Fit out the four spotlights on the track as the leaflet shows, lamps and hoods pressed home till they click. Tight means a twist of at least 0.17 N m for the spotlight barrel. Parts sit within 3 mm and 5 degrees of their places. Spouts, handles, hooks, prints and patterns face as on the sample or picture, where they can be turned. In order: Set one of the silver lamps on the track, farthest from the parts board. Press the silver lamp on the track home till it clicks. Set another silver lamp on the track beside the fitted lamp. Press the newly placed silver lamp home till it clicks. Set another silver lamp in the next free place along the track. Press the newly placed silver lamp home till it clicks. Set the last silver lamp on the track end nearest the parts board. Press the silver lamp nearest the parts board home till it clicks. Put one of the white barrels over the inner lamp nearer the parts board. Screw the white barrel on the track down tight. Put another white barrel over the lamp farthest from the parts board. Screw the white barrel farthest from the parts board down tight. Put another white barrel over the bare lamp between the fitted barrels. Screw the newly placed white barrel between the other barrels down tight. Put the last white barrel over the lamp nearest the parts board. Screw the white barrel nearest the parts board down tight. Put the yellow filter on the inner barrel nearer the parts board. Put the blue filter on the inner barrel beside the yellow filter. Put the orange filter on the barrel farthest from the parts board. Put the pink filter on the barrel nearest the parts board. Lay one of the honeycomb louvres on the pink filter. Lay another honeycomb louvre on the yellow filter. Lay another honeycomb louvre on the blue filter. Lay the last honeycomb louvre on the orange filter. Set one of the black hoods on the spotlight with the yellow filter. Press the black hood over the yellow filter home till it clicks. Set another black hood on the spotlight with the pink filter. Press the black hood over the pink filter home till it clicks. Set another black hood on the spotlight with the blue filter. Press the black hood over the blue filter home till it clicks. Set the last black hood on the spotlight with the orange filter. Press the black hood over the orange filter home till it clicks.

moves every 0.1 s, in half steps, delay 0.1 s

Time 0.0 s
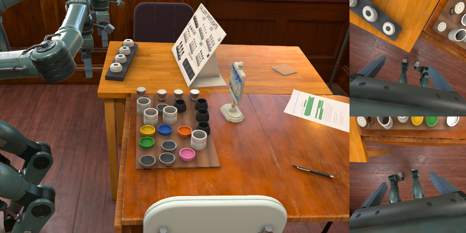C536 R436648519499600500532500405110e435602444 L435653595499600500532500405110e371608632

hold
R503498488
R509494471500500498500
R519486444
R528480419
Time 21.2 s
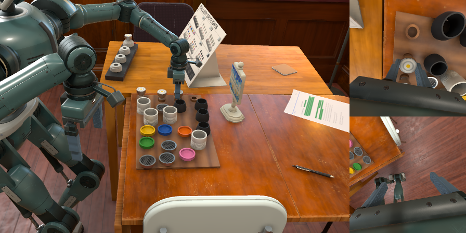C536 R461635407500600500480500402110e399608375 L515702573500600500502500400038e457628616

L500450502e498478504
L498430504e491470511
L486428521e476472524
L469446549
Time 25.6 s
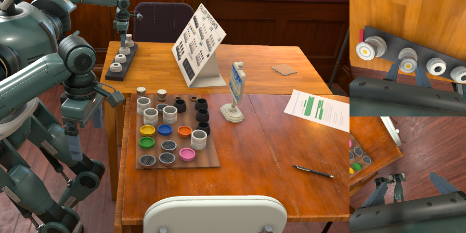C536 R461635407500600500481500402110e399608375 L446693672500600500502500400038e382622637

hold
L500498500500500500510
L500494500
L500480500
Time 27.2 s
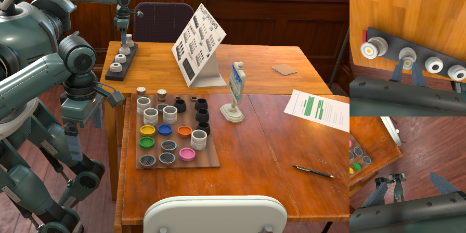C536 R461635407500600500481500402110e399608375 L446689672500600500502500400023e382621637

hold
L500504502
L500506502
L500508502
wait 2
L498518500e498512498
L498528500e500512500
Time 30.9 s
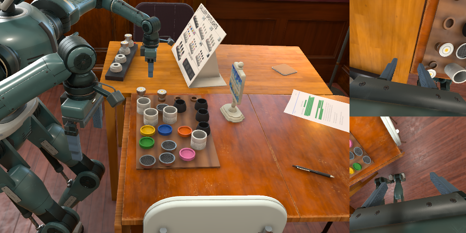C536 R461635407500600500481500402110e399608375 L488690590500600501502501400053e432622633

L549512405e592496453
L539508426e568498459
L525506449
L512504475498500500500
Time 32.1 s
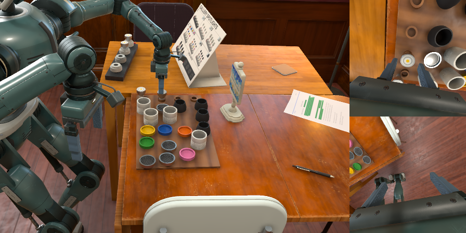C536 R461635407500600500481500402110e399608375 L498697571500600500502500400053e449624624

L500526500
hold
hold
hold
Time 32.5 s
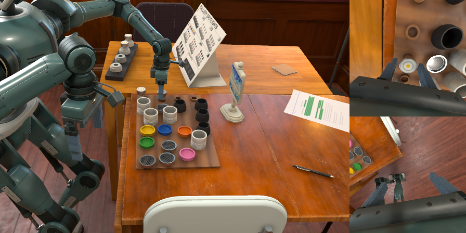C536 R461635407500600500480500402110e399608375 L498702571500600500502500400053e449625623

L500500500500500498460
L500500500500500498460
L498500500500500500460
L500500500500500500460
L500500500
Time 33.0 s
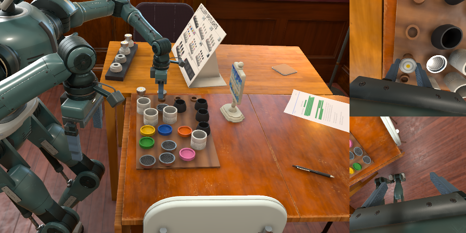C536 R461635407500600500480500402110e399608375 L498702571500600500502500400038e449625624

hold
L500490500
L500470500
L498446504502500500500
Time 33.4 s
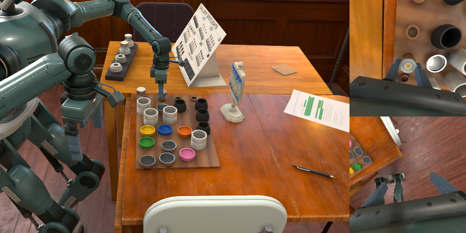C536 R461635407500600500481500402110e399608375 L498699571501600500502500400038e448625624

L493428511
L481432532
L462454562
L446478586
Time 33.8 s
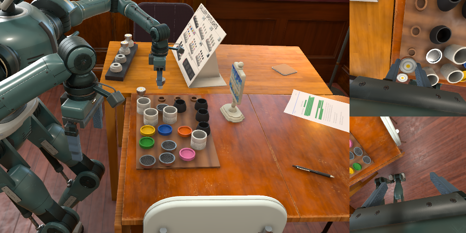C536 R461635407500600500481500402110e399608375 L494686578501600500502500400038e440621629

L437490598
L435496601
L437498600
L439498600
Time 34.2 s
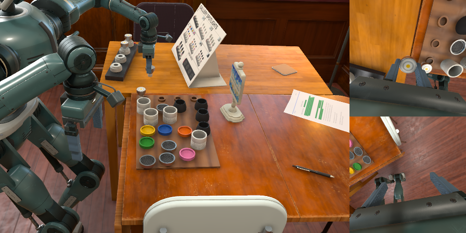C536 R461635407500600500481500402110e399608375 L480685598501600500502500400038e417621638

Re500500500 L437498600e393504512
L437498600e398506504
L437498600e403502497
L437498600e411500490
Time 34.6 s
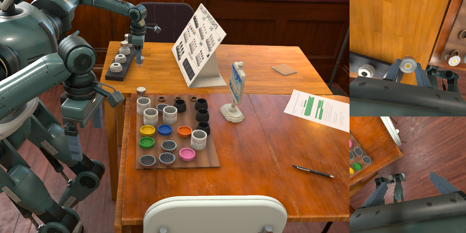C536 R461635407500600500480500402110e399608375 L467684619501600500502500400038e395621639

L435498601502500502500e418500488
L437498598e428500485
L441498594e438502484
L450498581e452500486
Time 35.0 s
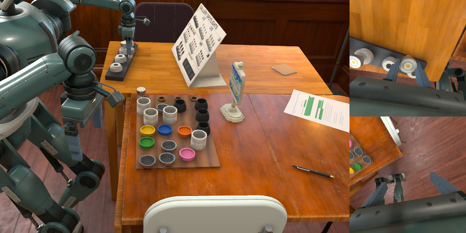C536 R461635407500600500481500402110e399608375 L454684640501600500502500400038e380621636

L462498560
L477498534
L491498515
hold
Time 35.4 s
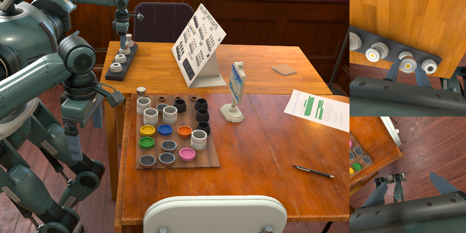C536 R461635407500600500480500402110e399608375 L449684648501600500502500400038e375621635

hold
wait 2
L492502499
L484506500
L476510500
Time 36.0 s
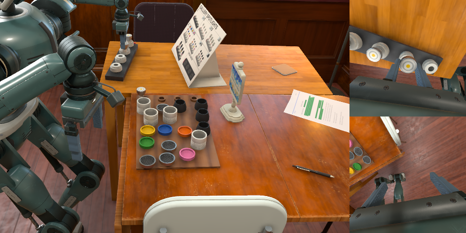C536 R461635407500600500481500402110e399608375 L448684648500600500502500400038e374621634

L478510500
L484512500
L490514499
L496516500
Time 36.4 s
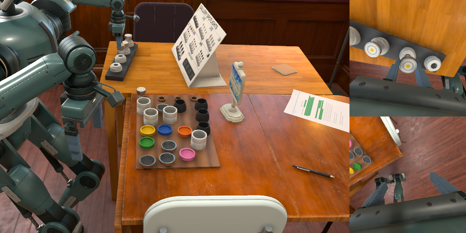C536 R461635407500600500481500402110e399608375 L444687648500600500502500400038e371621633

L498516500
L500518500
L500518500
L500518500
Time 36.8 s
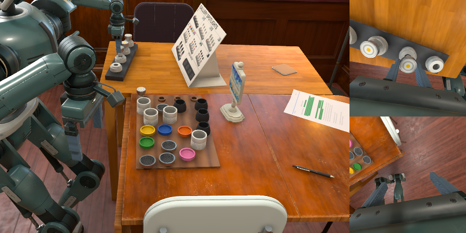C536 R461635407500600500481500402110e399608375 L443690648501600500502500400038e372621633

L500516500
hold
L500502500
hold
